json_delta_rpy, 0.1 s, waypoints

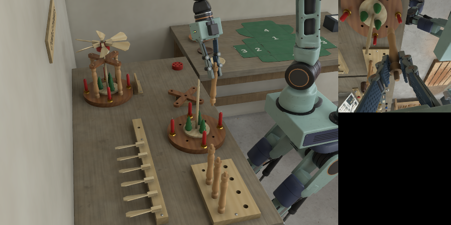R 363 -50 278, -11 40 -91, -96 -27 0, 21. Base. Camera 823 1000 900, -22 -79 -58, -96 27 -1

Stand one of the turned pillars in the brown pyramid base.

{"arm": {"position": {"x": -1.2, "y": -41.2, "z": -20.0}, "rotation": {"roll": -0.3, "pitch": 0.0, "yaw": -0.3}, "grip": 0.00}, "base": {"forward": -0.4, "left": 0.6, "turn_left": 0.0}}
